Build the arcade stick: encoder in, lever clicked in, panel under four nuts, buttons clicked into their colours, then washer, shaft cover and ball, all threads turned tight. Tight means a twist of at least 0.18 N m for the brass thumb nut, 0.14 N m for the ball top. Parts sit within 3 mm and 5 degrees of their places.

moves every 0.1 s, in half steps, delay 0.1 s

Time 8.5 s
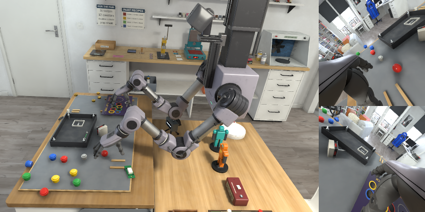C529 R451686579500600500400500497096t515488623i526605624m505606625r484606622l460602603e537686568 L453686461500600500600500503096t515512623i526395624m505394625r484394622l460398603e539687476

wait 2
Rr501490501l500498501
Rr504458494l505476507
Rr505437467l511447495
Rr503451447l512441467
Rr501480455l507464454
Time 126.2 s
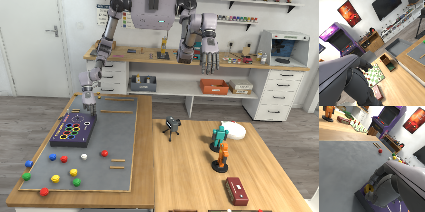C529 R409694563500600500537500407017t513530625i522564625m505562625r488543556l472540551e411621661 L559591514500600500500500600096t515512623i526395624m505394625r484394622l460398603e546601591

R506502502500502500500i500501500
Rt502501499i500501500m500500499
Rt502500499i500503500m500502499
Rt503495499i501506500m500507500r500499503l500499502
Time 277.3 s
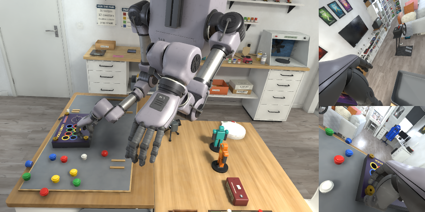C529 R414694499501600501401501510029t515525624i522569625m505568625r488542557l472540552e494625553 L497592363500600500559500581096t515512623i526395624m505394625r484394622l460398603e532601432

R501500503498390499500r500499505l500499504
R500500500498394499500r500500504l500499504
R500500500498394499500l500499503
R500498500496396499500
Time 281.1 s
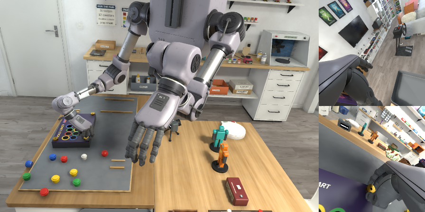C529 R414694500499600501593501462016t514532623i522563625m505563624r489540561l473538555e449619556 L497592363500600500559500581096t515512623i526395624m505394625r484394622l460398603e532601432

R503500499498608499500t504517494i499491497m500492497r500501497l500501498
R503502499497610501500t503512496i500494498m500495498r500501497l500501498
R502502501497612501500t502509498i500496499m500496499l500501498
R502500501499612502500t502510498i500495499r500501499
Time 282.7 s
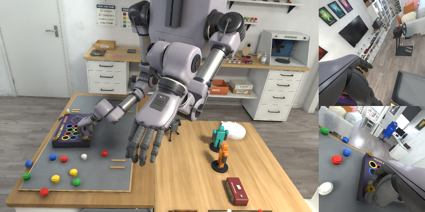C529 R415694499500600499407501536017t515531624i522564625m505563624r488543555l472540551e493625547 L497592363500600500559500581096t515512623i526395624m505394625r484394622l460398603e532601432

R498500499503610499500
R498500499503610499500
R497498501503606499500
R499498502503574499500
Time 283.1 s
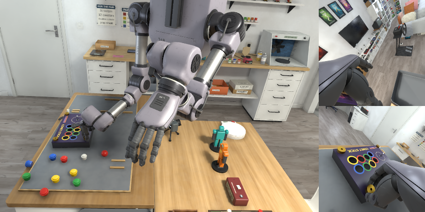C529 R415694499500600499473501596017t515531624i522564625m505563624r488543555l472540551e476625528 L497592363500600500559500581096t515512623i526395624m505394625r484394622l460398603e532601432

R500498500503530499500
Rt504519494i499490497m500491497
Rt503514496i499493498m500494498
Rt502512497i499494498m500495498
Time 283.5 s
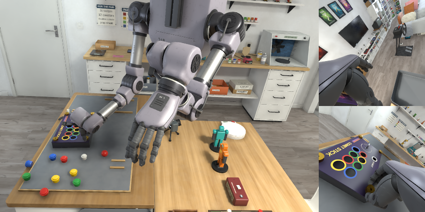C529 R415694499500600500495500600017t515531624i522564625m505563624r488543555l472540551e473624526 L497591363500600500559500581096t515512623i526395624m505394625r484394622l460398603e532601432

Rt500505499i500497499m500498499
R500500500500496500500t499500500i500501500m500500499
R500500500500462500500m500501500
R500500500498418499500t500500499
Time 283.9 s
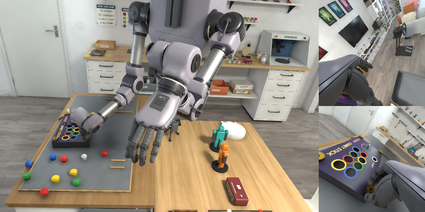C529 R414694499500600500491500600020t515530624i522565625m505564625r488543555l472540551e474624526 L497591363500600500559500581096t515512623i526395624m505394625r484394622l460398603e532601432

R502502501500396500500t500500499i500501500m500500499
R501500503499392502500t500498500i500503500m500502500
R502500501499390502500t500497500i500504500m500503500
R502500501499388502500m500503500
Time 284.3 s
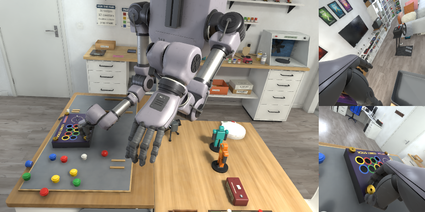C529 R414694499501600500419500558025t515527624i522568625m505567624r488543555l472540551e490626541 L497592363500600500559500581096t515512623i526395624m505394625r484394622l460398603e532601432

R502500501499388502500i500501500m500501500r500499501l500500501
R502500501497390501500t500499500m500501500r500499505l500499504
R501500503498390499500m500501501r500497506l501498505
R499498502498390499500r500498507l501498506
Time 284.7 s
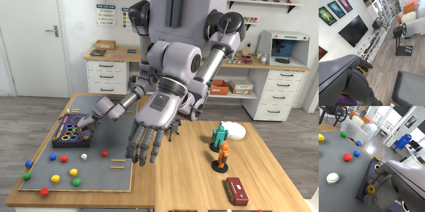C529 R415694499501600501402501480028t515525624i522569625m505568625r488541560l473539555e494624560 L497592363500600500559500581096t515512623i526395624m505394625r484394622l460398603e532601432

R497498501497390501500t500499500r500499505
R499498502497392501500r500500504
R500498500498394499500l500500501
R498498499498394499500l500500501
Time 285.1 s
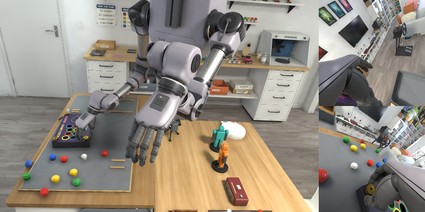C529 R415694500500600501438501421029t515525624i522569625m505569625r489540565l473538559e486622571 L497592363500600500559500581096t515512623i526395624m505394625r484394622l460398603e532601432

R498498499499394497500i500501500
R500498500499390497500
R498498499499390497500
R498498499499388497500
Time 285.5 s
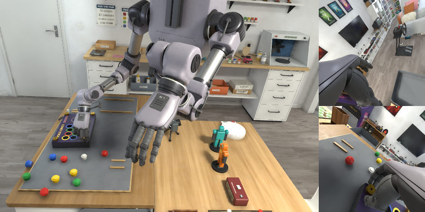C529 R415694500499600501513501401030t515525624i523570625m505569625r489540566l473538559e465618578 L497592363500600500559500581096t515512623i526395624m505394625r484394622l460398603e532601432

R499498497499388496500
R499498497499390496500
R501498498501388498500
R500498500501390498500
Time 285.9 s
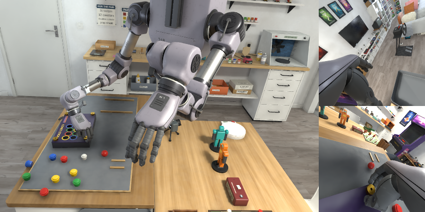C529 R414694500499600499587501451030t515525624i523570625m505569625r489540566l473538559e450619557 L497591363500600500559500581096t515512623i526395624m505394625r484394622l460398603e532601432

R501498498503390499500
R499498496503388499500
R501498496503420497500
R503496499503462499500
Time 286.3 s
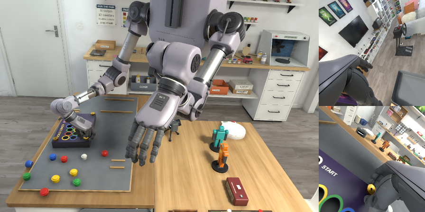C529 R414694499500600499598500522030t515525624i523570625m505569625r489540566l473538559e450620536 L497591362500600500559500581096t515512623i526395624m505394625r484394622l460398603e532601432

R499498502
hold
Rt500499501
Rt500502501i500496500m500496500
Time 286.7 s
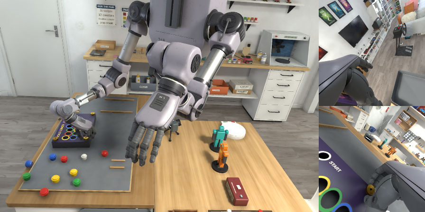C529 R414694499500600499596500527030t515524624i523570625m505569625r489540566l473538559e451620535 L497592363500600500559500581096t515512623i526395624m505394625r484394622l460398603e532601432

R502502501t500504500i500495500m500495500
R500502500500502500500t500506500i500495500m500495500
Rt500502500i500499500m500499500
Rt502515496i500494498m500494497r500500499l500500499
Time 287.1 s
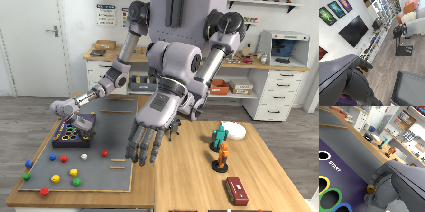C529 R414694499500600500597500526022t515528625i522565625m505564625r489540566l473538559e451620535 L497592363500600500559500581096t515512623i526395624m505394625r484394622l460398603e532601432

R500500500500502500500t503529488i499486495m500486493r500500497l500500497
Rt505537482i499482493m500482491
R502498501501502498500t504534484m500483492r500500497l500500498
R502498501500530500500t504534484i499482494m500482492r500500497l500500498
